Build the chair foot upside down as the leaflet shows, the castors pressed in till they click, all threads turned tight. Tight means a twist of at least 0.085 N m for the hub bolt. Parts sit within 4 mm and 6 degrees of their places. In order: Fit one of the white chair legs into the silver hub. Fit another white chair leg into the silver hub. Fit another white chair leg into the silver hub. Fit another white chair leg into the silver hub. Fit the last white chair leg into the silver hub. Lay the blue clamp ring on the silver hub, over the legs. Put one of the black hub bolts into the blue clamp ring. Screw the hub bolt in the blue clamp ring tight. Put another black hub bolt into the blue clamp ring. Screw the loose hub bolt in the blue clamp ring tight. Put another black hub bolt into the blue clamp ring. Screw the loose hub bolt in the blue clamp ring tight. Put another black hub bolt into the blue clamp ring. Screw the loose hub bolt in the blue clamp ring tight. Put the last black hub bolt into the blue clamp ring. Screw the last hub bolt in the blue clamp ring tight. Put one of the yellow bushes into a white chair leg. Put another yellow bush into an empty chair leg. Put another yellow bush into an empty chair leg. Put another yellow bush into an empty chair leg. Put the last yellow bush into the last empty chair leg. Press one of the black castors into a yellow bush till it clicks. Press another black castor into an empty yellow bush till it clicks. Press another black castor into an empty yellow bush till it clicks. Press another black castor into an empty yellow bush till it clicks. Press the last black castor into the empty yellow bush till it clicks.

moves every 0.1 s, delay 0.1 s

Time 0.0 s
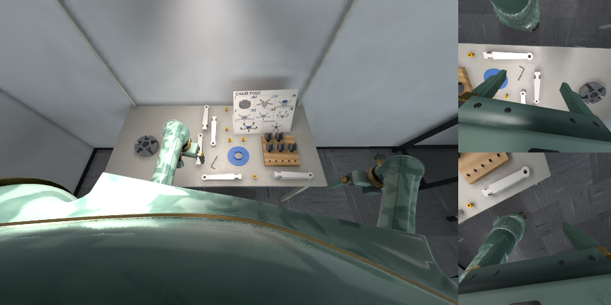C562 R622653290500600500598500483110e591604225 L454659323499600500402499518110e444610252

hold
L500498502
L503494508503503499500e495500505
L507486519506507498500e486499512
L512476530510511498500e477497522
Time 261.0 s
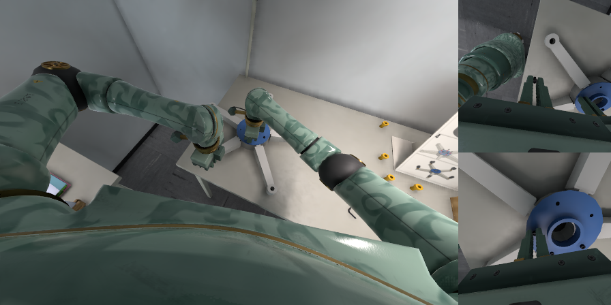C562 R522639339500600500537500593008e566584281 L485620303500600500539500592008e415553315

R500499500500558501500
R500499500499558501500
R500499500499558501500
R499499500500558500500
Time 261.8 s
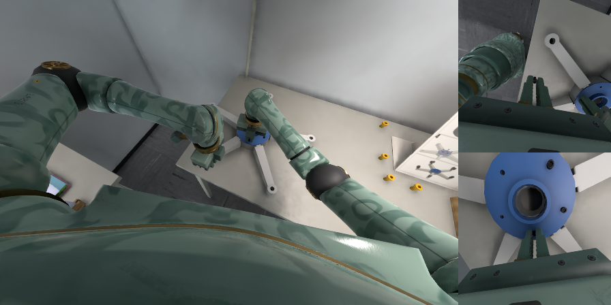C562 R522639339500600500589500453008e559589277 L485620303500600500539500592008e415553315

R499499500500558501500
R499499500500558501500
R499499501500558501500e487503495
R499499501500554501500
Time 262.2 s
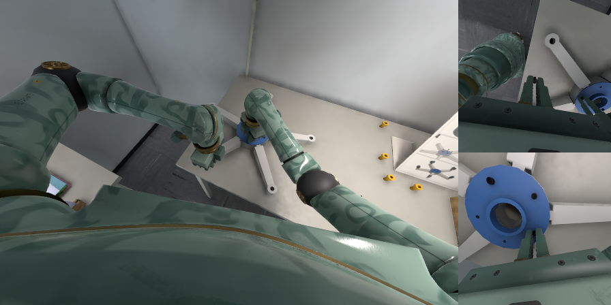C562 R522639339500600500535500406008e554591274 L485620303500600500539500592008e415553315

R499499501500535500500
R499499501500513500510
R499499500500502500508
R500499500
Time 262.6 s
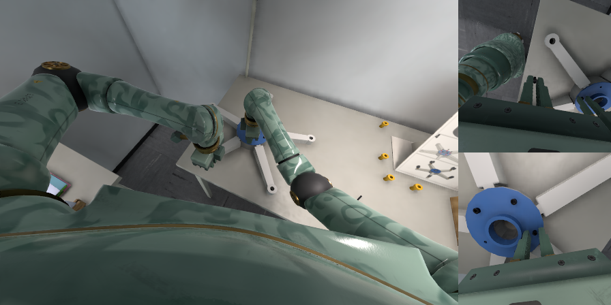C562 R522639339500600500493500400016e550592273 L485620303500600500539500592008e415553315

hold
R500499500501496500500
R500500499501477500500
R500500499500456500500
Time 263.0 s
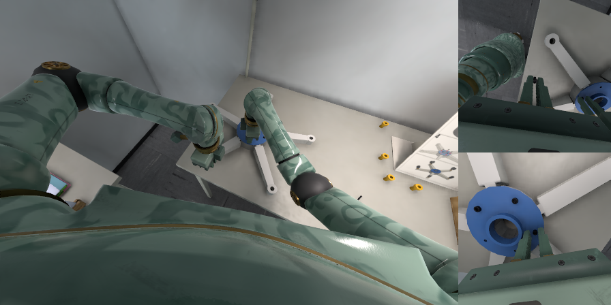C562 R522639339500600501499501400016e550592273 L485620303500600500539500592008e415553315

R501500500500446500500e517495508
R500500500500444500500
R501500499500443500500
R500500499500443500500
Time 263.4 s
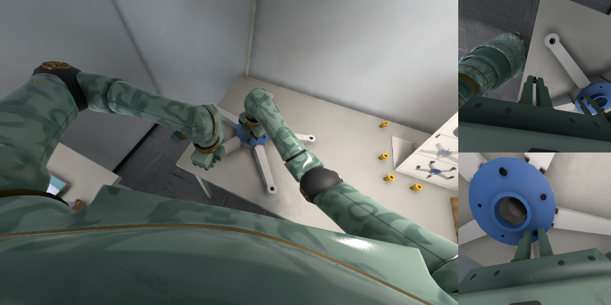C562 R522639339499600500577501436016e557590276 L485620303500600500539500592008e415553315

R500499500500444500500
R500500499500444500500
R500500499500444500500
R500499499501443500500
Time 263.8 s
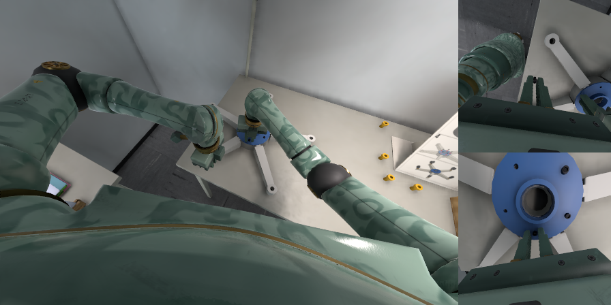C562 R522639339499600500599501512016e561588278 L485620303500600500539500592008e415553315

R500499500501443500500
R500499500500443500500
R501500500500444500500
R500500500501444500500
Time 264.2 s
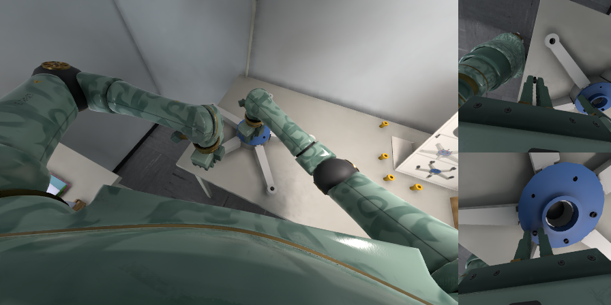C562 R522639339499600500566501575016e564586280 L485620303500600500539500592008e415553315

R500500499501443500500
R500499499500443499500
R500499500500443499500
R500500500501444500500
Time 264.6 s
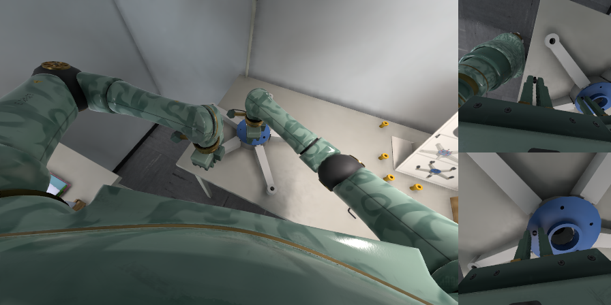C562 R522639339500600500480500598016e566583282 L485620303500600500539500592008e415553315

R500500499501444500500
R500499499501443500500
R500499500500443500500
R500500500500447500500
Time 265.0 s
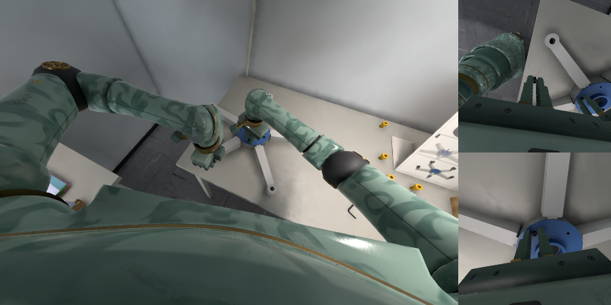C562 R522639339499600501421499561016e568582283 L485620303500600500539500592008e415553315

R500500500500466500500
hold
hold
R500499499
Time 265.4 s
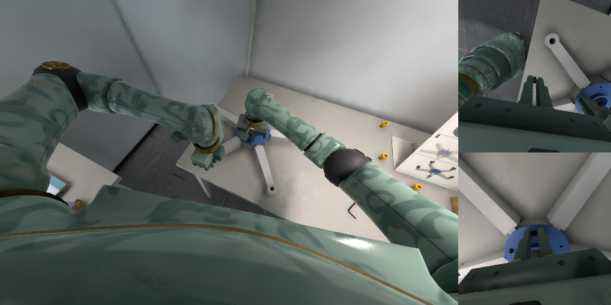C562 R522639339499600500403499525016e569581284 L485620303500600500539500592008e415553315

hold
hold
R500500500500500500484
hold
hold
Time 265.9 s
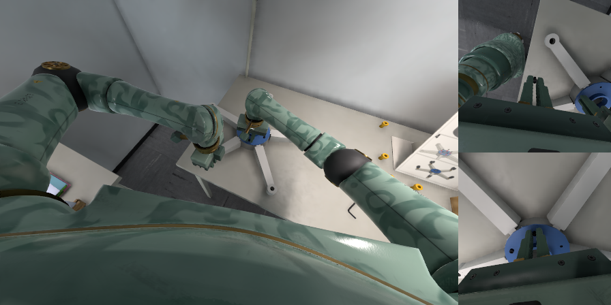C562 R522639339499600500403499525009e569581284 L485620303500600500539500592008e415553315

hold
R500500500500503500500
R500500500500522500500
R500500500500543500500
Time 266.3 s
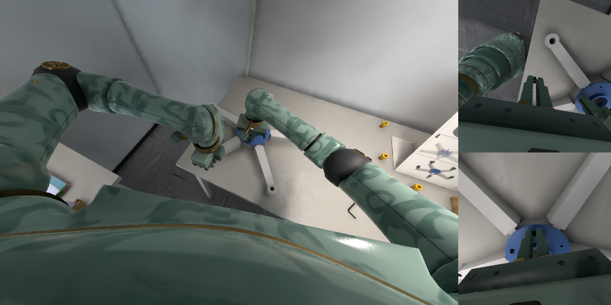C562 R522639339499600500407499537008e569581284 L485620303500600500539500592008e415553315

R500500500500553500500
R500500500500555500500
R500500500500556500500
R500500500500555500500
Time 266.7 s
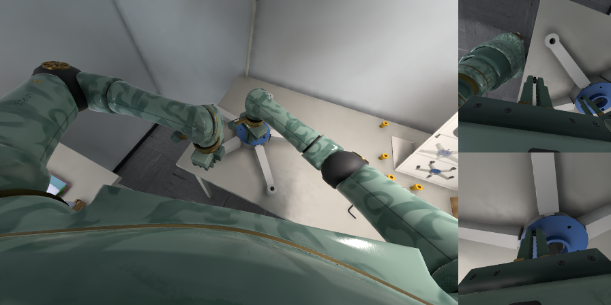C562 R522639339499600500461499592008e567583282 L485620303500600500539500592008e415553315

R500500500500554500500
R500500500499555501500
R500500500499555501500
R500500500500555500500
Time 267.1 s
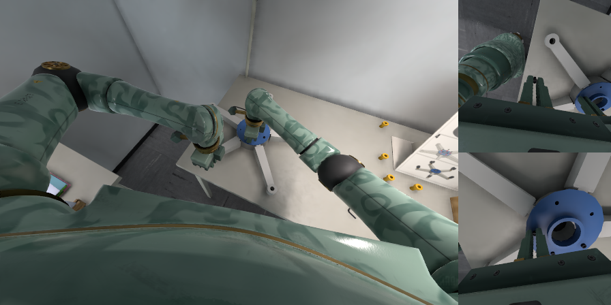C562 R522639339499600500538500592008e566584281 L485620303500600500539500592008e415553315

R500500500500556500500
R500500500500556500500
R500499500500556501500
R500499500500555501500
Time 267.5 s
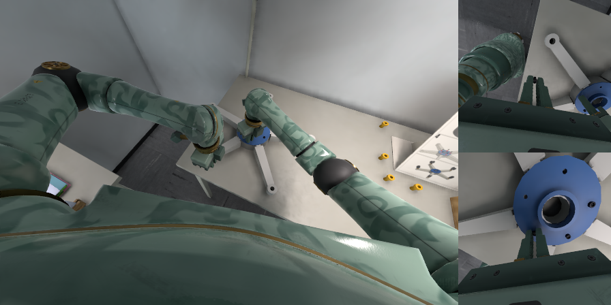C562 R522639339500600501593500537008e563587279 L485620303500600500539500592008e415553315

R499499500499556501500
R499499500499552500500
R499499500500534500500
R499499499500514501500
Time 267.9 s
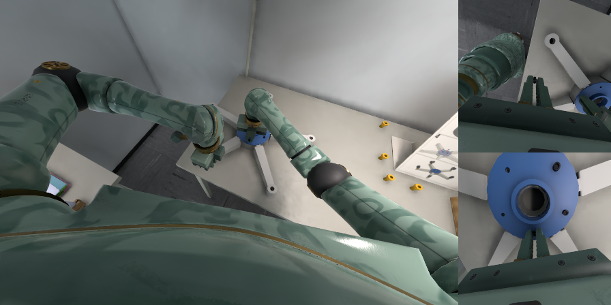C562 R522639339500600500596500474008e560588278 L485620303500600500539500592008e415553315

R499499499500503501500
hold
R499499499500503500500
R499499499500519500500
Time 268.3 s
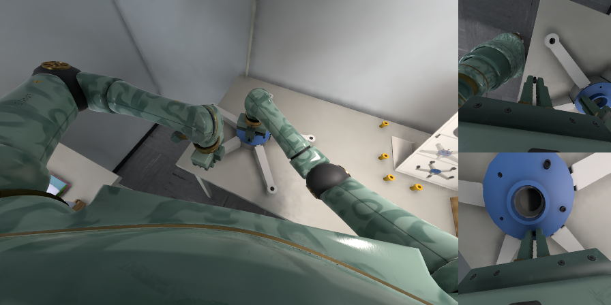C562 R522639339500600500594500467008e560588277 L485620303500600500539500592008e415553315

R499499499500534501500
R499499500500528501500
hold
hold
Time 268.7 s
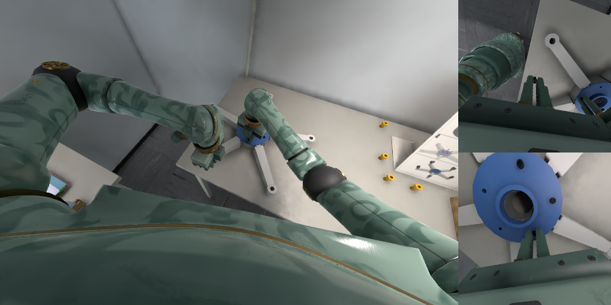C562 R522639339500600500578500438008e558589277 L485620303500600500539500592008e415553315

hold
R499499500501519501500
R499499500500536501500
R499499500500528501500
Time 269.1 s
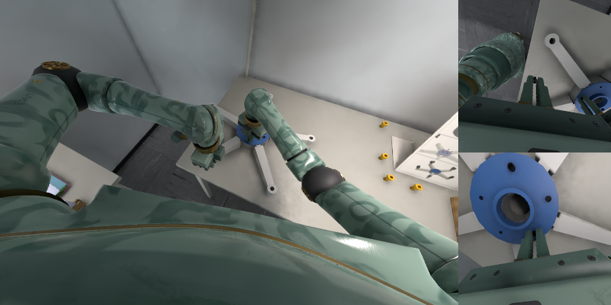C562 R522639339499600500566501425008e557590276 L485620303500600500539500592008e415553315

hold
hold
hold
R499499500500519500500
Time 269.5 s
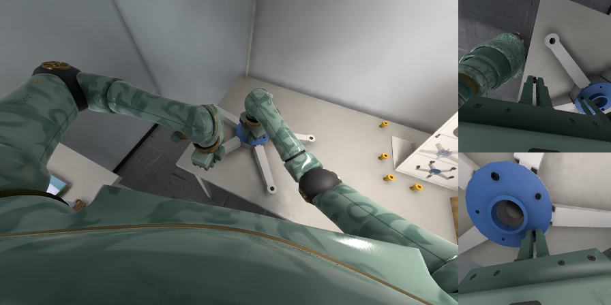C562 R522639339499600500552500415008e555591275 L485620303500600500539500592008e415553315

R499499500500536500500
R499499500500529500500
hold
hold
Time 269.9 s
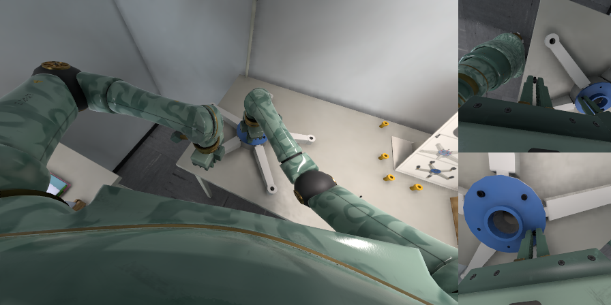C562 R522639339500600500521500402008e553591274 L485620303500600500539500592008e415553315

hold
R500499500501501500516
hold
hold
R500500500
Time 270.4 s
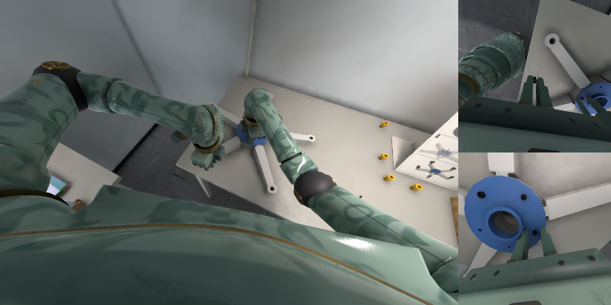C562 R522639339500600500520500402024e553591274 L485620303500600500539500592008e415553315

Re504499502
hold
hold
hold
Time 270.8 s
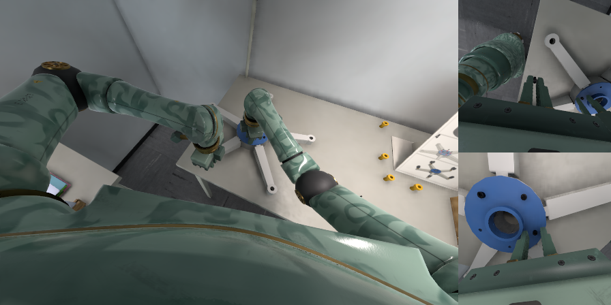C562 R522639339500600500520501402024e554591274 L485620303500600500539500592008e415553315

R500491500
R500484500
R500482499
R500486499
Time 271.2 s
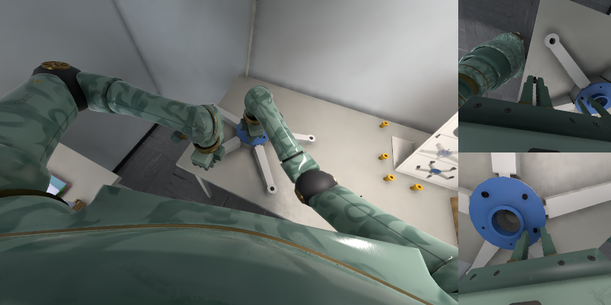C562 R522635339499600501520501402024e553591274 L485620303500600500539500592008e415553315

R500492500
hold
hold
R500499499
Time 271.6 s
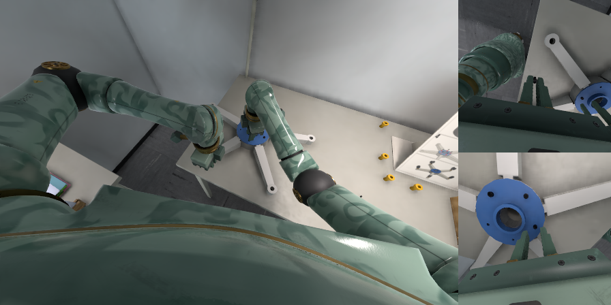C562 R522632339499600500520501402024e552591274 L485620303500600500539500592008e415553315

hold
hold
hold
B501495493
B504487480
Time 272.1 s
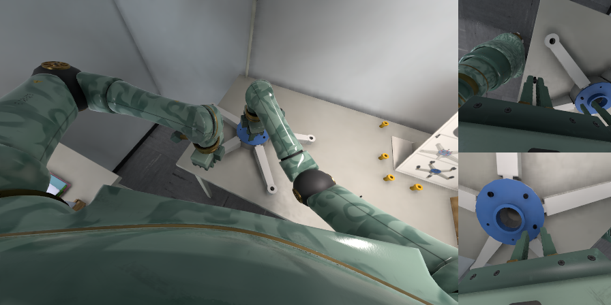C562 R522632339500600500520500402024e553591274 L485620303500600500539500592008e416553316

R503500500 B506477464
B508468451
B509460440
B510454432
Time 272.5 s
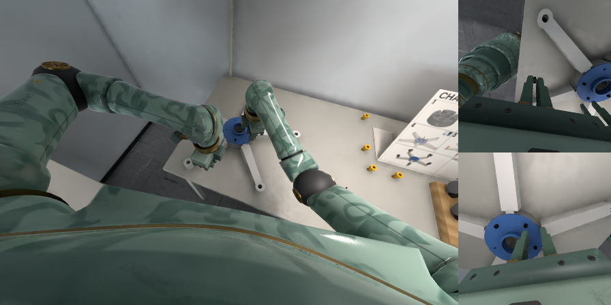C562 R522632339500600500520500402024e552591274 L485620302500600500539500592008e415553315

B511451426
B512449424
B511451426
B510453430
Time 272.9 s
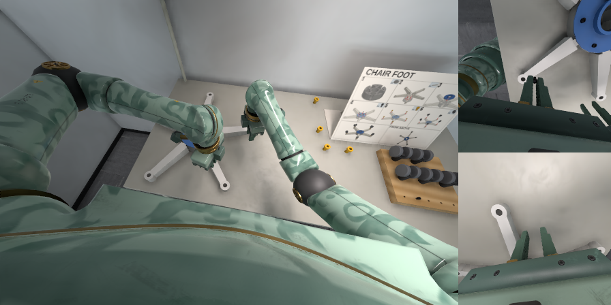C562 R522632339499600500520500402024e555591273 L485620302500600500539500592008e419553317

B509458437
B509465447
B507474461
B504483475
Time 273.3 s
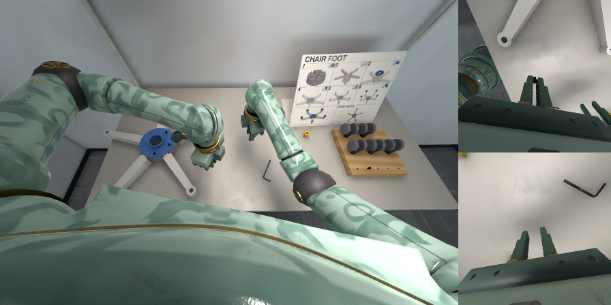C562 R522632339499600500520501402024e551591274 L484620303500600500539500592008e414553315

hold
hold
hold
hold
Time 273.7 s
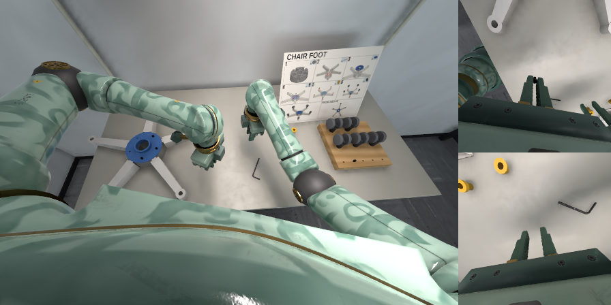C562 R522632339499600500520501402024e552591275 L485620303500600500539500592008e415553316

hold
hold
hold
hold
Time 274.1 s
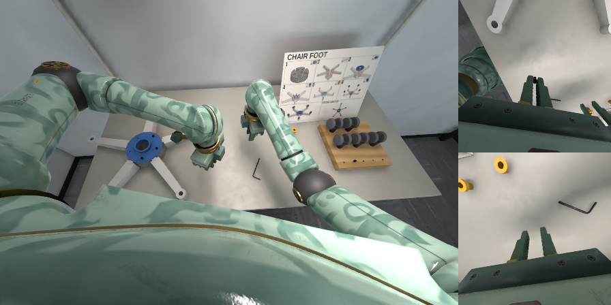C562 R522632339499600500520501402024e552591274 L485620303500600500539500592008e415553315

hold
L499500500500498500500
L491501503500489500500
L481502507500478500500
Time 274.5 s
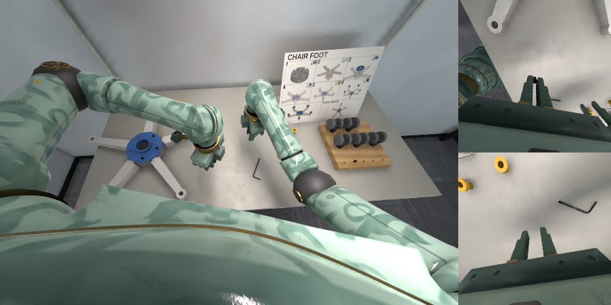C562 R522632339500600500520501402024e552591274 L484620303500600500537500593008e413553315

L470503512500465500500
L462504516500455500500
L458505518500450500500
L456505518500448501500
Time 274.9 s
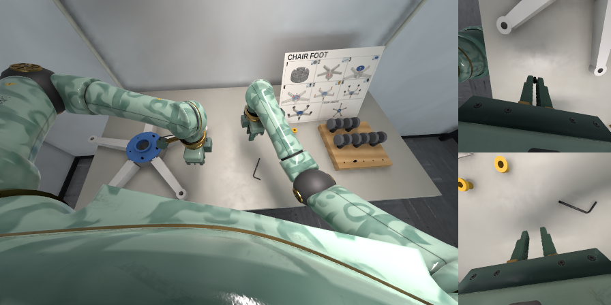C562 R522632339499600500520501402024e552591274 L473621307500600500492500600008e403551310

L456505518500447501500
L455505519500446500500
L456505519500447500500
L456505519500447500500
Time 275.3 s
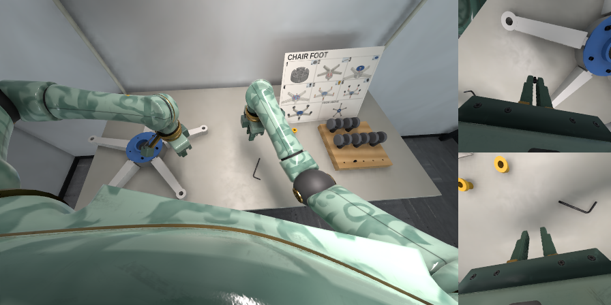C562 R522632339499600500520501402024e552591274 L452624316500600500419500558008e384547296

L457505518500447500500
L456505518500447500500
L455505519500447500500
L455505519500447500500
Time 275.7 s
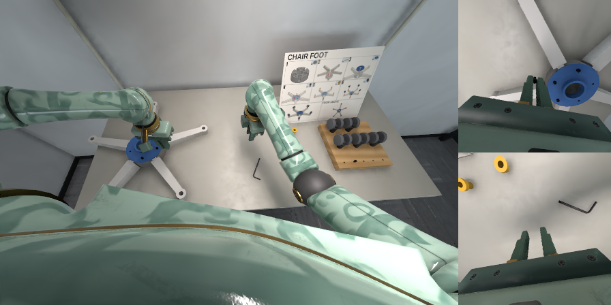C562 R522632339499600500520501402024e552591274 L436626322500600500400500494008e378545288

L456505518500447501500
L456505519500446501500
L456505519500446500500
L456505519501447500500
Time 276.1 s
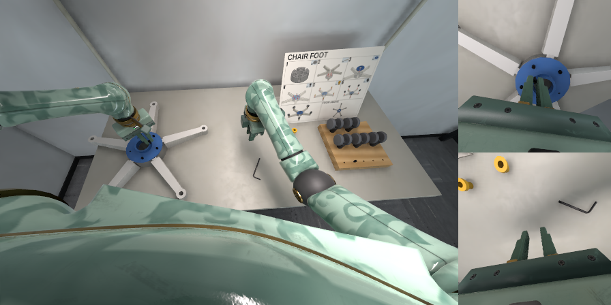C562 R522632339499600500520501402024e552591274 L415628331500600500441500419008e373542281

L458504517501450500500
L461504516500453500500
L470503513500464500500
L480502509500476501500
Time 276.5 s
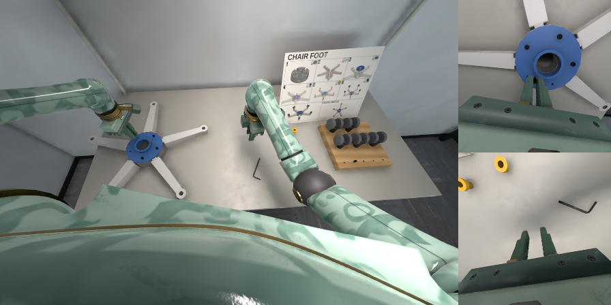C562 R522632339500600500520501402024e552591274 L397631338500600500509500400008e372542279

L491500504500489501500
hold
L500499500501500500500
hold
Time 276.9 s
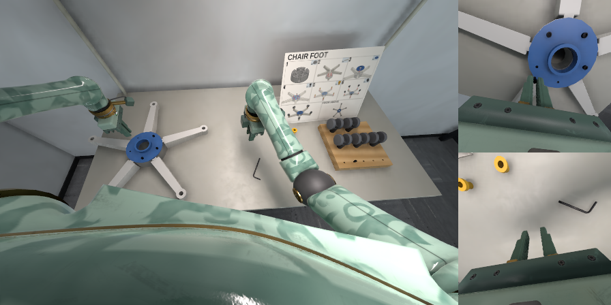C562 R522632339500600500520500402024e552591274 L394631339500600500524500403008e372542279

L500500499500500500500
hold
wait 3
L507504500e503499506
L512509501
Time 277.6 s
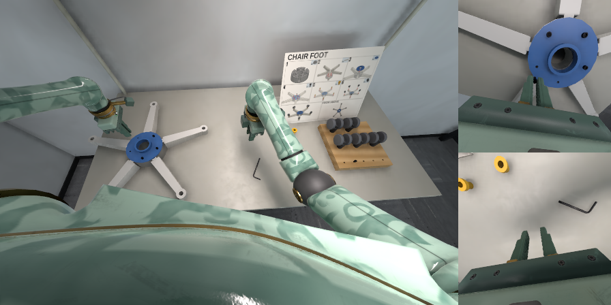C562 R522632339500600500520500402024e552591274 L394631339500600500524500403008e372542280

L511508502500500501500
L507507500
L503505500
L501505499
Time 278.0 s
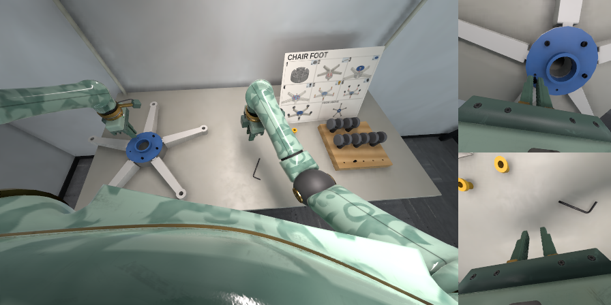C562 R522632339500600500520500402024e552591274 L398635340499600500524500403008e374543283

L501505500
L500505500
hold
L500501499
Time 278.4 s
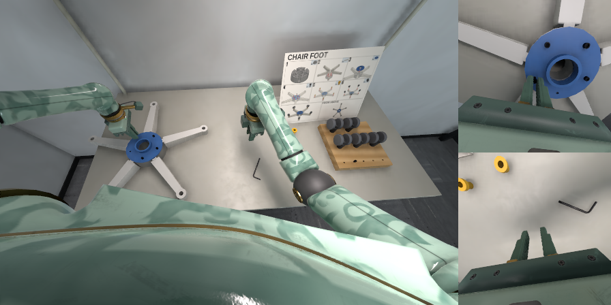C562 R522632339500600500520500402024e552591274 L398637340499600500524500403008e374544283

hold
hold
L500502500
L500504500
hold
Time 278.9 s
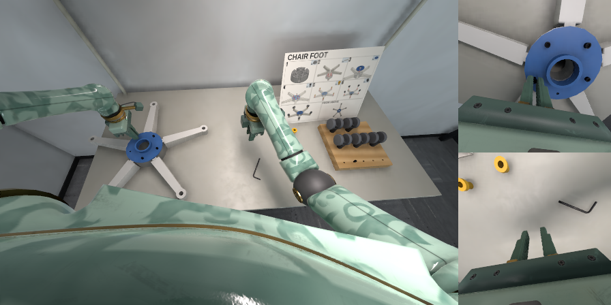C562 R522632339500600500520500402024e552591274 L398638340499600500524500403008e375545284

hold
L500501499500523500500
L500501499500547500500
L500501499500559500500
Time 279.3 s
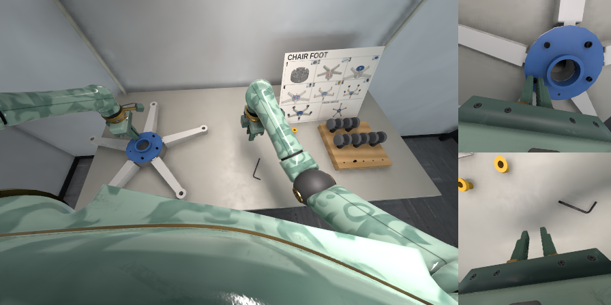C562 R522632339500600500520501402024e552591274 L398638340499600500513500401008e375545284

L500501500500559500500
L500501499500560501500
L500501499500560501500
L500501499499559500500
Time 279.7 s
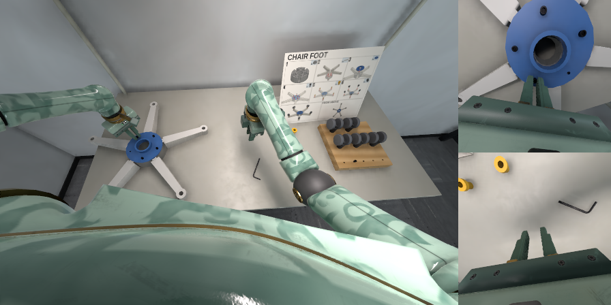C562 R522632339500600500520500402024e552591274 L398638340499600501434500425008e374546283

L500501499499559500500e501500502
L500501499500559501500
L500501499500559501500
L500501499500559501500
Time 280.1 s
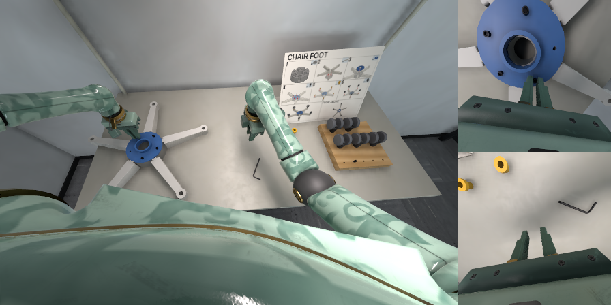C562 R522632339500600500520500402024e552591274 L398638340499600501401499511008e374546283

L500501499499559501500
L500501499499560501500
L500501499500560500500e500500500
L500501499500560500500
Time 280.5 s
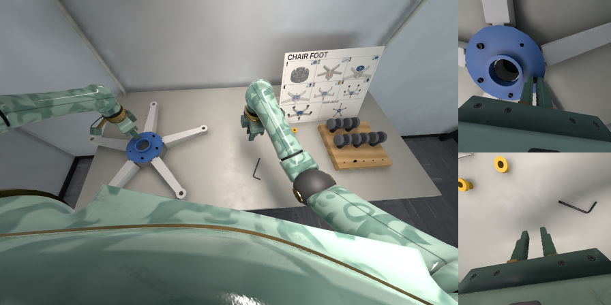C562 R522632339500600500520501402024e552591274 L398638340499600500442500582008e374546283

L500501499500559500500
L500501499500559501500
L500501498500560501500
L500501498500560500500
